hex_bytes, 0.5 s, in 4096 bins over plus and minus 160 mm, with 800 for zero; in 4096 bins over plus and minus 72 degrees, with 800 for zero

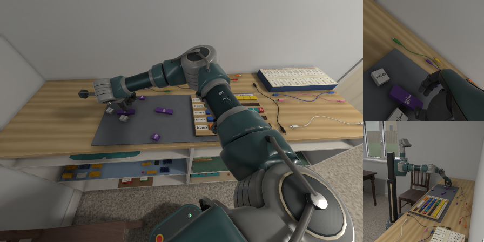R -271 487 467, 1 100 4, -3 -4 100, 29, tips 15 25 124, 24 69 125, 6 69 125, -10 40 66, -21 39 59. Base. Head -32 52. Camera 541, 0 79 61, 100 0 0

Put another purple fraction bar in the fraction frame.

7FD7ED8A6801801807B28800800800800800800800800800800800800800800800800800800800800
